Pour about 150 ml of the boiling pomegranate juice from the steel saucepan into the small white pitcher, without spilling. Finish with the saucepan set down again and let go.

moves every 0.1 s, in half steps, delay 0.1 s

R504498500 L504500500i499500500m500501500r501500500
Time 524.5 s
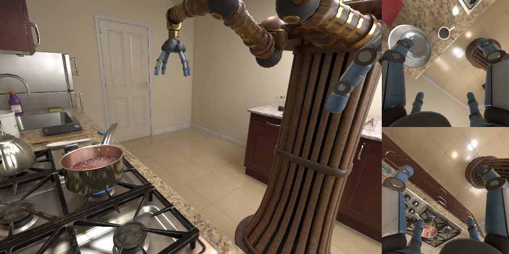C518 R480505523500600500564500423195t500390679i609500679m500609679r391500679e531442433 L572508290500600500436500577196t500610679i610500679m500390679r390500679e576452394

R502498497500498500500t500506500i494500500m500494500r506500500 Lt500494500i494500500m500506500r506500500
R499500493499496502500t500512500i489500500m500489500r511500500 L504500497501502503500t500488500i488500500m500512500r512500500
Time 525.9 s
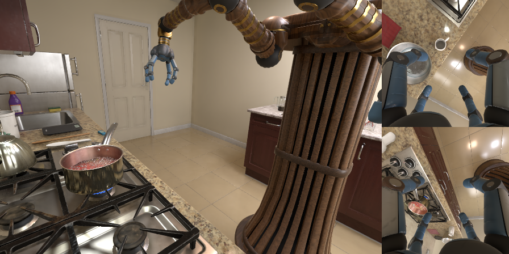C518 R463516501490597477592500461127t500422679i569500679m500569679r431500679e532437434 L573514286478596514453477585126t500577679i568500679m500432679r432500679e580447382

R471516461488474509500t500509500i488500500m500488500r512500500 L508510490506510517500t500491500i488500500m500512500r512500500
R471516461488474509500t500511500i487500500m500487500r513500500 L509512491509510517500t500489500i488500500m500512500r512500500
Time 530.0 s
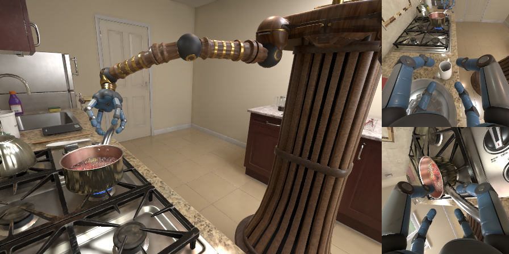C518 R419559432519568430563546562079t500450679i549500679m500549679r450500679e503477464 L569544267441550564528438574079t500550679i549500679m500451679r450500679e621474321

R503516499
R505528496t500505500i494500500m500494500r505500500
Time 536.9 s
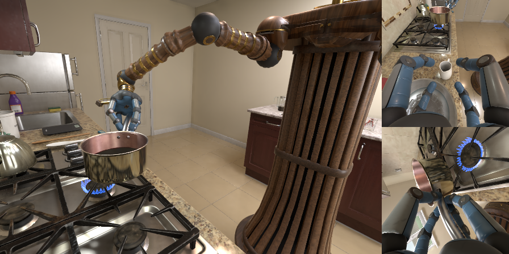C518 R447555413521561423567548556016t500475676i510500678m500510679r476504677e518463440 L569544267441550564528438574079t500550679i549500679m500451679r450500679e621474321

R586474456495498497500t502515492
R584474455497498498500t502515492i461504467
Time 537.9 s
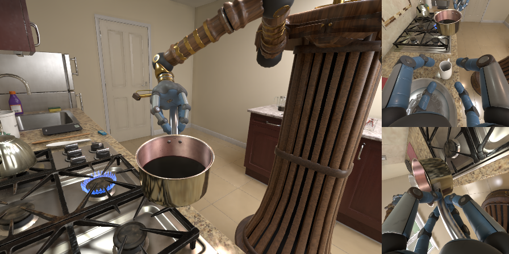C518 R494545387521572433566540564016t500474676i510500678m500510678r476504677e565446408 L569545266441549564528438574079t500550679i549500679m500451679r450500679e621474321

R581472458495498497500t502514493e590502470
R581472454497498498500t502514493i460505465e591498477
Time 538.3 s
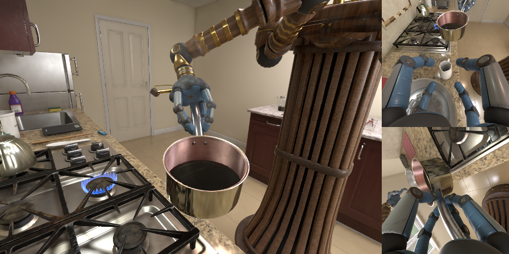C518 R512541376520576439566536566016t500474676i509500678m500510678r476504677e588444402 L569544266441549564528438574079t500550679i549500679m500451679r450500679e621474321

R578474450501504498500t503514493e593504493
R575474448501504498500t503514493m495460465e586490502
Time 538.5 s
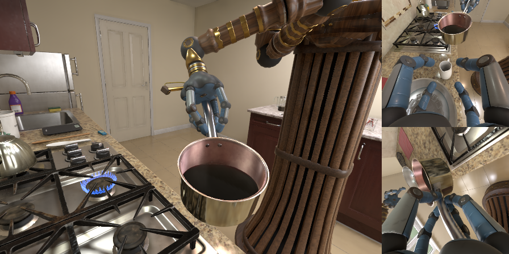C518 R521539370519579442567532567016t500474676i509500678m500510678r476503678e601445400 L569544266441549564528438574079t500550679i549500679m500451679r450500679e621474321

R569474454501506498500t503514493e576484508
R560476458501506498500t503514493i460505464
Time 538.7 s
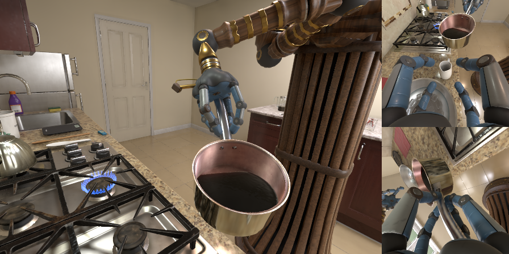C518 R529537364518582446568529567016t500474677i509500678m500510678r475503678e613444401 L570544266441549564528438574079t500550679i549500679m500451679r450500679e621474321

R551480462498506499500t503514493r527486484e559522501
R544482467498506499500t503514493e554536498
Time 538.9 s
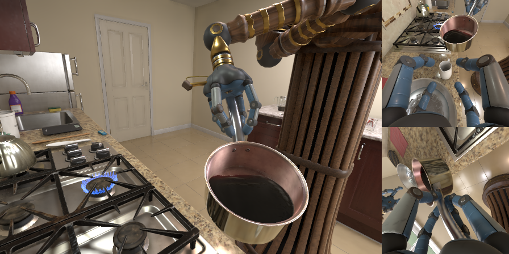C518 R535536359516585450570526566016t500474677i509500678m500510678r475503678e622443402 L569544266441549564528438574079t500550679i549500679m500451679r450500679e621474321

R540482474497504498500t503515493e540518502
R531480478496504500500t503514493
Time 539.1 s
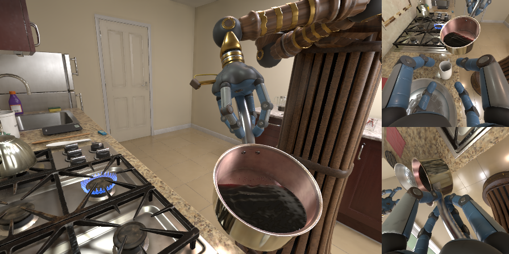C518 R540535356515587453572523566016t500474677i509500678m499510678r475503678e629448402 L569544266441550564528438574079t500550679i549500679m500451679r450500679e621474321

R525482484494504499500t503515492e525520500
R522486489494504499500t503515492i460505464m495459464
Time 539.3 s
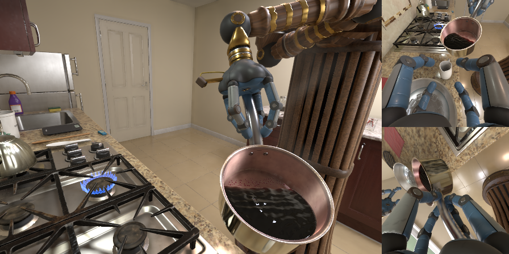C518 R543534353514588455573522565016t500474677i509500678m499510678r475503678e633448403 L569544266441549564528438574079t500550679i549500679m500451679r450500679e621474321

R516488493t503515492r527486484
R512488495490500501500t503515492
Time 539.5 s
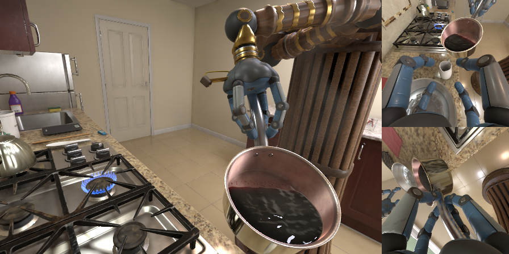C518 R545534351514589456574520564016t500474677i509500678m499510678r475503678e636452403 L569544266441549564528438574079t500550679i549500679m500451679r450500679e621474321

R507488499490500501500t503515492
Rt503515492r526486484
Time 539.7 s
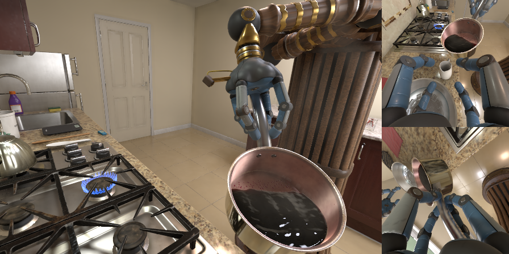C518 R546534350513589457574520564016t500474677i509500678m499510678r475503678e638452403 L569544266441550564528438574079t500550679i549500679m500451679r450500679e621474321

Rt503515492
Rt503515492i459506463
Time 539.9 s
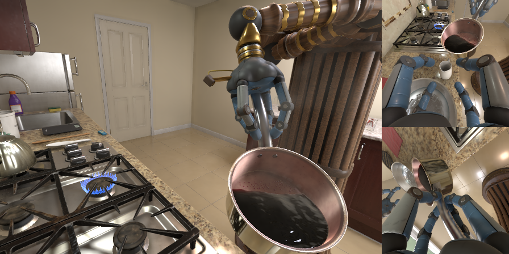C518 R546534350513589457574520564016t500474677i509500678m499510678r475503678e638452403 L569544266441550564528438574079t500550679i549500679m500451679r450500679e621474321

Rt503515492
Rt503515492
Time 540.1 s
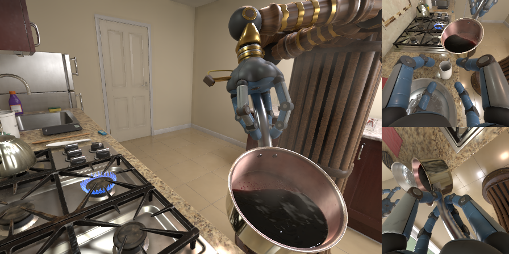C518 R546534350513589457574520564016t500474677i509500678m499510678r475503678e638451403 L569544266441550564528438574079t500550679i549500679m500451679r450500679e621474321

Rt503515492
R499490506490500501500t503515492
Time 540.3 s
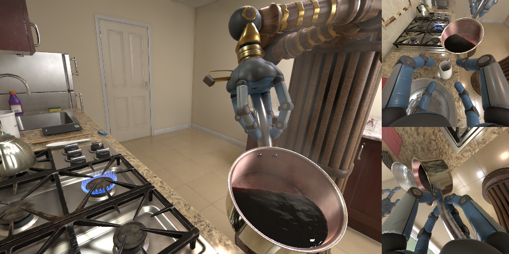C518 R546534350513589457574520564016t500474677i509500678m499510678r475503678e638451403 L569544266441550564528438574079t500550679i549500679m500451679r450500679e621474321

Rt503515493r526486485
R501490507t503515492m495459463
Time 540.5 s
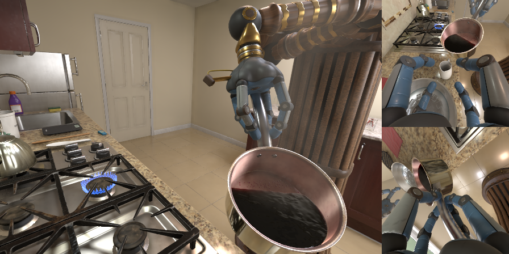C518 R546534350513589457574520564016t500474677i509500678m499510678r475503678e638452403 L569544266441550564528438574079t500550679i549500679m500451679r450500679e621474321

Rt503515492
Rt503515492
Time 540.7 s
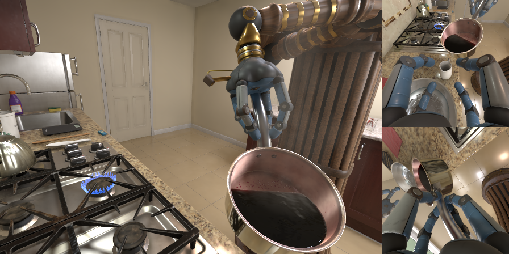C518 R546534350513590457574520564016t500474677i509500678m499510678r475503678e638452403 L569544266441550564528438574079t500550679i549500679m500451679r450500679e621474321

Rt503515492
Rt503515492
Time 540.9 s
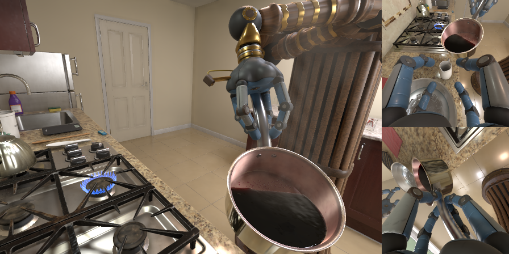C518 R546534350513589457574520564016t500474677i509500678m499510678r475503678e638452403 L569544266441550564528438574079t500550679i549500679m500451679r450500679e621474321

Rt503515492
Rt503515492i459505462
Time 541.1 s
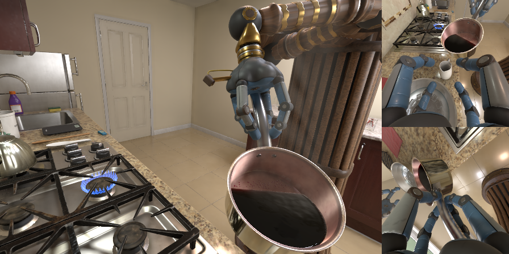C518 R546534350513589457574520564016t500474677i509500678m499510678r475503678e638452403 L569544266441550564528438574079t500550679i549500679m500451679r450500679e621474321

Rt503515492
Rt503515492
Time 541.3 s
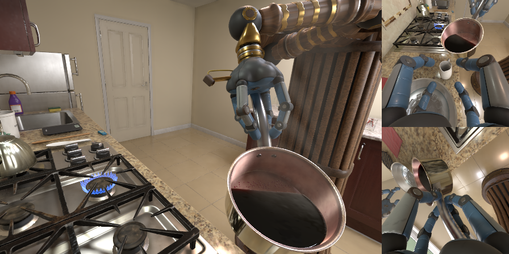C518 R546534350513589457574520564016t500474677i509500678m499510678r475503678e638452403 L569544266441550564528438574079t500550679i549500679m500451679r450500679e621474321

Rt503515492
Rt503515492
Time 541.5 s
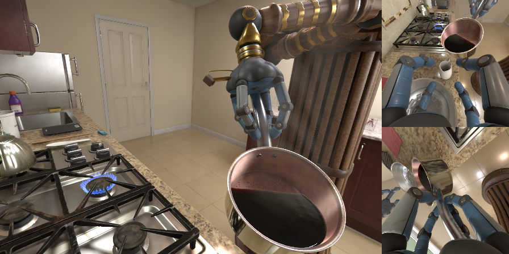C518 R546534350513589457574520564016t500474677i509500678m499510678r475503678e638452403 L569544266441550564528438574079t500550679i549500679m500451679r450500679e621474321

Rt503515492m495458462
R500490504t503515492r525486485
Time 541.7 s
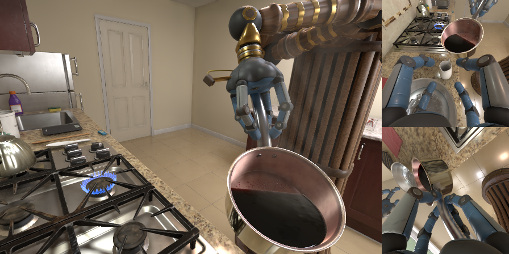C518 R546534350513590457574520564016t500474677i509500678m499510678r475503678e638452403 L569544266441550564528438574079t500550679i549500679m500451679r450500679e621474321

R501492503491500500500t503515492
R503494502493500501500t503515492
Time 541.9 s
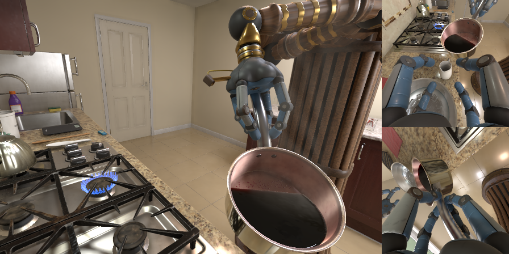C518 R546534350513590457574520564016t500474677i509500678m499510678r475502678e638452403 L569544266441550564528438574079t500550679i549500679m500451679r450500679e621474321

R504498500492498502500t503515492
R505498498494498503500t503515492
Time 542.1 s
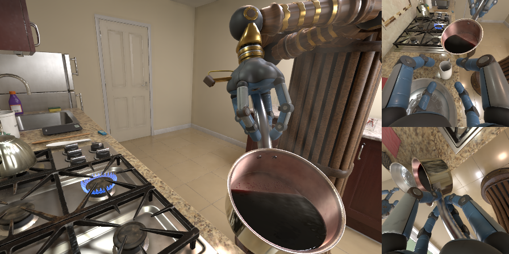C518 R546534350512590459574520565016t500474677i509500678m499510678r475502678e638452403 L569544266441550564528438574079t500550679i549500679m500451679r450500679e621474321

R506500497494498503500t503515492
R506500497494498503500t503515492e493508496
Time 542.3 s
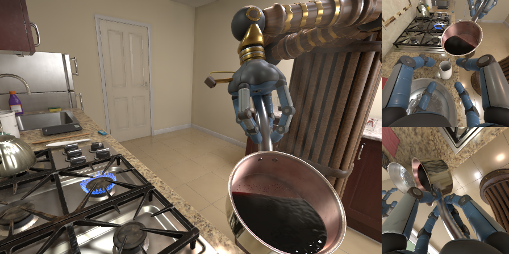C518 R547536349512591460573519566016t500474677i509500678m499510678r475502678e639453403 L569544266441550564528438574079t500550679i549500679m500451679r450500679e621474321

R505498498494498503500t503515492r525486486e492500498
R504496500t503515493
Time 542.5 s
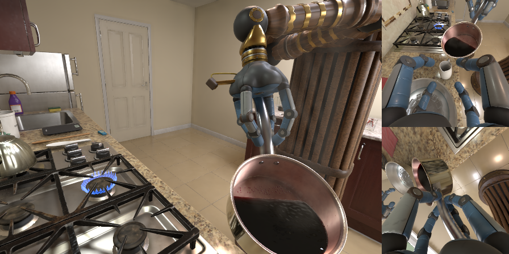C518 R547537348511592462572519567016t500474677i509500678m499510678r475502678e639454403 L569544266441550564528438574079t500550679i549500679m500451679r450500679e621474321

R504494500490500501500t503515492
R503492502491500500500t503515492i459505461
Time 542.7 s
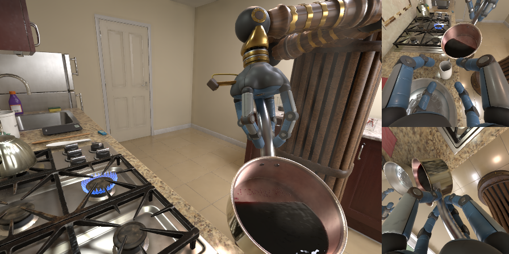C518 R548538348511592463572519567016t500474677i509500678m499510678r475502678e640454403 L569544266441550564528438574079t500550679i549500679m500451679r450500679e621474321

R502488497496498500500t503515492
R500482488503498502500t503515492m496458461
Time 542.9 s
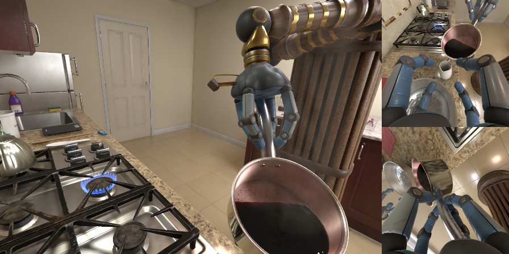C518 R548538347511593464572518567016t500474677i509500677m499510678r475502678e640455403 L569544266441550564528438574079t500550679i549500679m500451679r450500679e621474321

R501478482509500500500t503515492
R500476479510500499500t503515492
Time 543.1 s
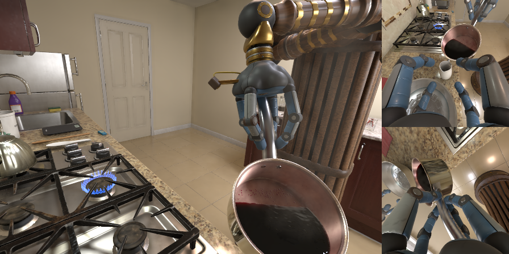C518 R548537345510595470571514569016t500473677i509500677m499509678r475502678e639455402 L569544266441550564528438574079t500550679i549500679m500451679r450500679e621474321

R499478477509500500500t503515492
R500478475509500500500t503515492
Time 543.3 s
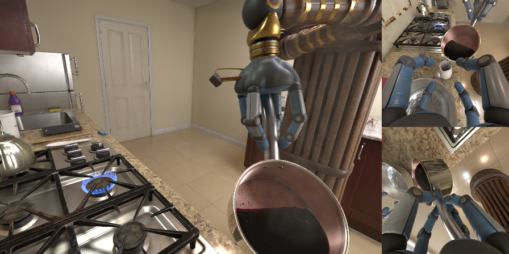C518 R548535343511597477571508570016t500473677i508500677m498509678r475502678e637456402 L569544266441550564528438574079t500550679i549500679m500451679r450500679e621474321

R502478480507500499500t503516492i459505462
R499480490500500500500t503516492r525488486
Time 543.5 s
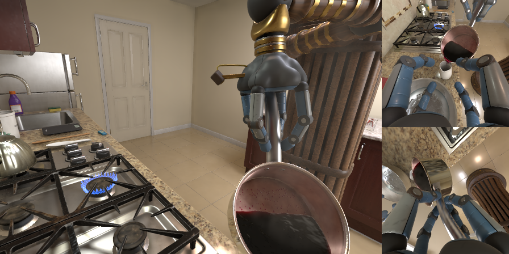C518 R548534340511598485571503570017t500473677i508500677m498509678r474501678e634457401 L569544266441550564528438574079t500550679i549500679m500451679r450500679e621474321

R499484497496500500500t503516492
R501484498t503517491
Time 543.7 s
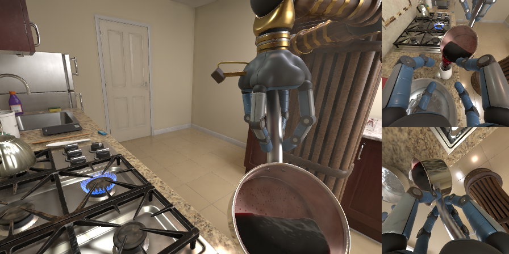C518 R548534338511599487571501570017t500472677i508500677m497509678r474500678e632458400 L569545266441550564528438574079t500550679i549500679m500451679r450500679e621474321

R501484498496500500500t503517491r526490486
R501486498t503517491
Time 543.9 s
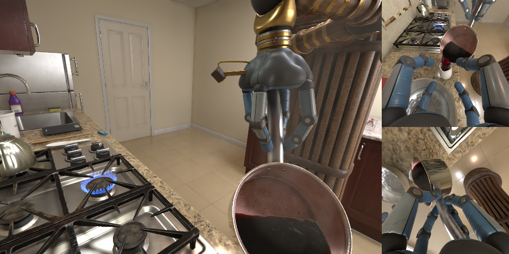C518 R548533338511599488571500570017t500472678i507500677m497509678r474500678e631458400 L569544266441550564528438574079t500550679i549500679m500451679r450500679e621474321

R500488500496500500500t503517491i460504462
R501486498497500501500t503517491
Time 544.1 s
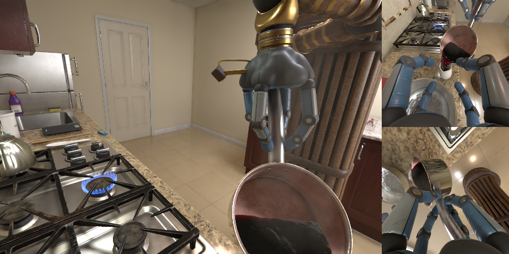C518 R548533337511599490572499570017t500472678i507500677m497509678r474500679e630458400 L569544266441550564528438574079t500550679i549500679m500451679r450500679e621474321

R501486498497500501500t503517491r526491485
R501486498497500501500t503517491m499459462
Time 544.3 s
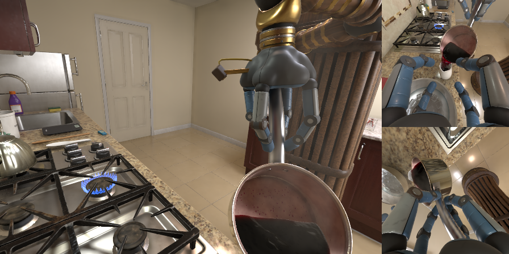C518 R548533337511599492572498570017t500472678i507500677m497509677r474500679e630458399 L569544266441550564528438574079t500550679i549500679m500451679r450500679e621474321

R501484498497500501500t503517491i460504463r526492486
R499484497497500501500t503517491
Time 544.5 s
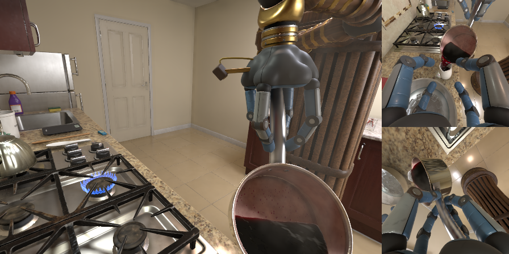C518 R548532336511599494572497570017t500472678i507500677m497509677r473500678e629459399 L569544266441550564528438574079t500550679i549500679m500451679r450500679e621474321

R500484496496500500500t503517491i460503463
R499486497497500498500t503517491
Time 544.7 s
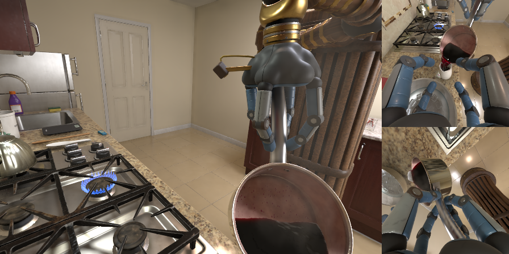C518 R548532335510599495572496570017t500472678i507500677m497509677r473500678e628459399 L569544266441550564528438574079t500550679i549500679m500451679r450500679e621474321

R502484497498500499500t503517491r526493486
R502484497499500502500t503518491
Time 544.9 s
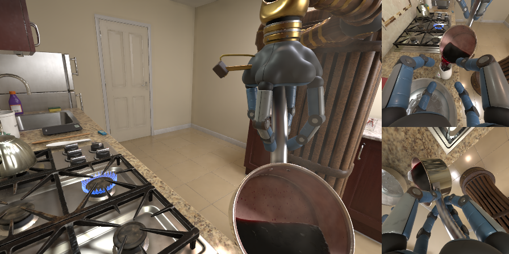C518 R548531334511599496572494570017t500472678i507500677m497508677r473500678e626459399 L569544266441550564528438574079t500550679i549500679m500451679r450500679e621474321

R501492510490500501500t503518491
R500508532475500500500t503518491i460503463
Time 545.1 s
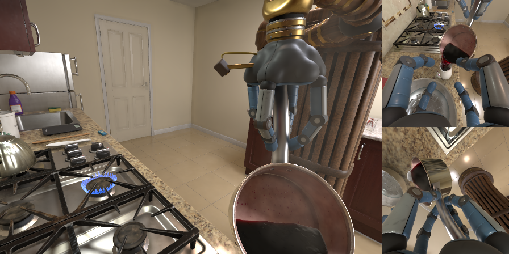C518 R548531334510599498572494570017t500472678i507500677m497508677r473500678e625459398 L569544266441550564528438574079t500550679i549500679m500451679r450500679e621474321

R502514549466500499500t503518491
R501510551465500501500t503518491i460502463m500459463r526494486
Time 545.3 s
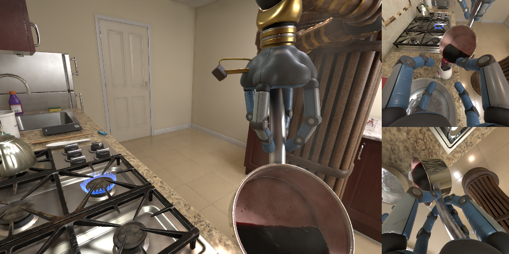C518 R548533337511599489572500570017t500472678i507500677m497508677r473500678e629458399 L569545266441549564528438574079t500550679i549500679m500451679r450500679e621474321

R499504543469500501500t502518491
R500502532477500501500t502518491
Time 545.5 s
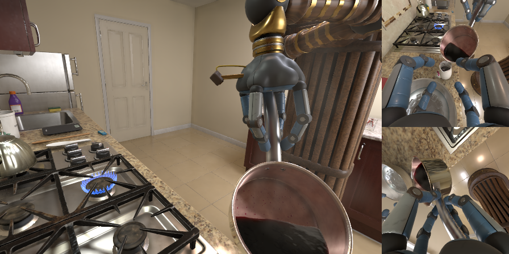C518 R548535342511597478572508569017t500472678i507500677m497508677r474500678e635456401 L570544266441549564528438574079t500550679i549500679m500451679r450500679e621474321

R500498521483500502500t502518491
Rt502518491
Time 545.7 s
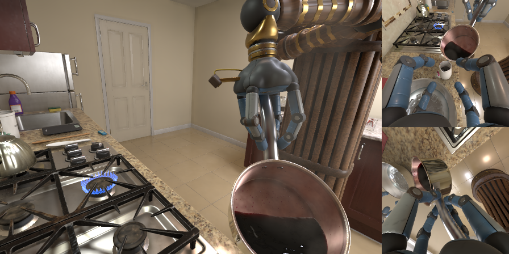C518 R548536344511595472572512569017t500472678i507500677m497509677r474500678e637455402 L569544267441550564528438574079t500550679i549500679m500451679r450500679e621474321

R500490504t502518491r526495486
Rt502518491
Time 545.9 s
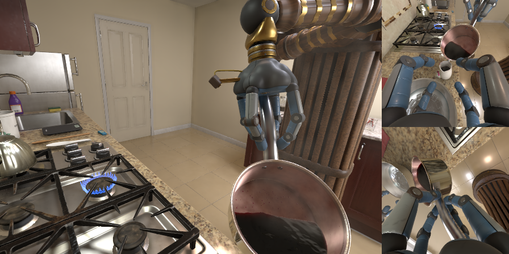C518 R548536344511595472571513569017t500472678i507500677m497508677r474500678e638455402 L569545266441549564528438574079t500550679i549500679m500451679r450500679e621474321

Rt502518490i460501463
Rt502518490
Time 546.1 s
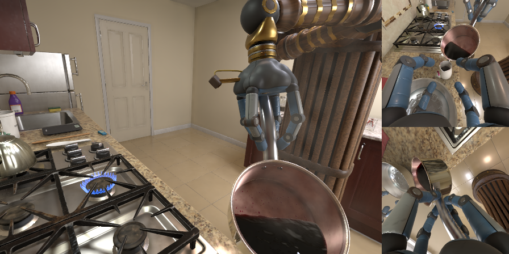C518 R548537345510595472571512569017t500472678i507500677m497509677r474500678e638455402 L569544266441549564528438574079t500550679i549500679m500451679r450500679e621474321

Rt502518490m500459462
Rt502518491
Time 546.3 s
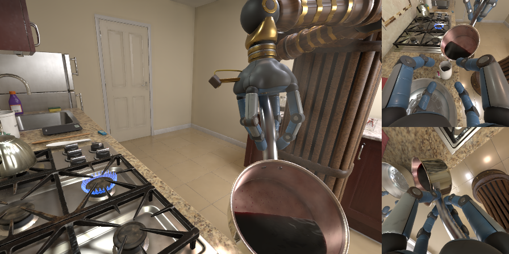C518 R548537345510595472571512569017t500472678i507500677m497508677r474500678e638455402 L569544266441550564528438574079t500550679i549500679m500451679r450500679e621474321

Rt502517491
Rt502517491r526496486
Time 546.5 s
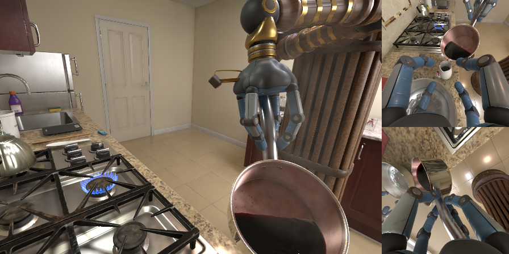C518 R548537345510595472572512569017t500472678i507500677m497508677r474500678e638455402 L569544266441550564528438574079t500550679i549500679m500451679r450500679e621474321

Rt502518490m501459462
Rt502518490i460500463
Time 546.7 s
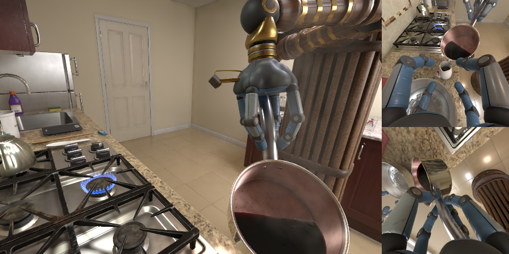C518 R548537345510595472572512569017t500472678i507500677m497508677r474500678e638455402 L569544266441550564528438574079t500550679i549500679m500451679r450500679e621474321

Rt502518491
Rt502517491
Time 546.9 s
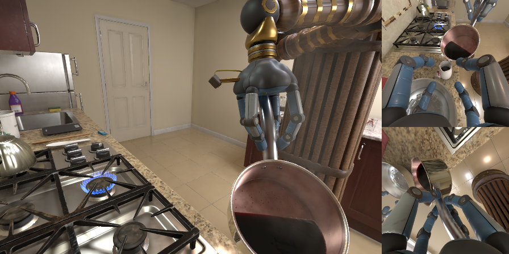C518 R548537345510595472572512569017t500472678i507500677m497508677r474500678e638455402 L569544266441550564528438574079t500550679i549500679m500451679r450500679e621474321

Rt502517491
Rt502518491
